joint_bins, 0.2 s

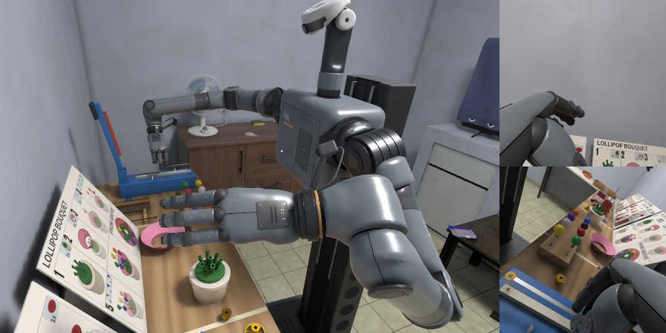R joints 27 81 -32 76 123 -87 -93, 472 -481 891, -6 0 -100, 2 100 0, 3, tips 17 36 124, 24 54 125, 6 56 124, -13 40 66. L joints -12 37 46 126 -90 65 -155, 442 318 1174, 44 -73 -52, -89 -30 -33, 96, tips 17 13 122, 29 -106 123, 6 -107 125, -18 -107 121. Torso joints 652. Base. Camera 506 667 1415, -31 -85 -42, -95 32 5

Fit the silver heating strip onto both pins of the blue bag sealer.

128 128 127 128 129 129 127 2 128 128 128 128 128 128 128 128 128 128 128 128 128 127 128 128 128 128 127 255 128 128 128 128 128 128 128 128 128 128 128 128 129 128 128 128
